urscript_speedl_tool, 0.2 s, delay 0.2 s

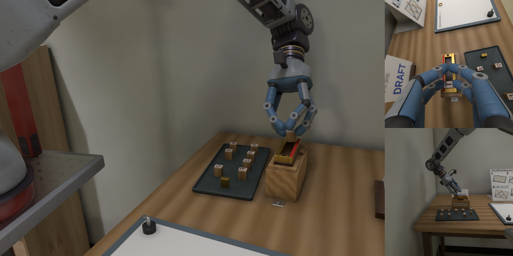R 185 242 624, -17 77 -62, -87 18 46, 0, tips 18 -6 146, 18 7 146, -18 14 146, -18 -17 146. Base. Camera 1148, -2 35 94, 100 6 0

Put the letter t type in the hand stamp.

speedl(in_tool([-0.014, -0.005, 0.011, -0.24, -0.05, -0.18]), a=5)
rq_move(255)
set_thumb([0.000, 0.000, 0.000])
set_index([0.000, 0.000, 0.000])
set_middle([0.000, 0.000, 0.000])
set_ring([0.000, 0.000, 0.000])
set_base([0.000, 0.000, 0.00])
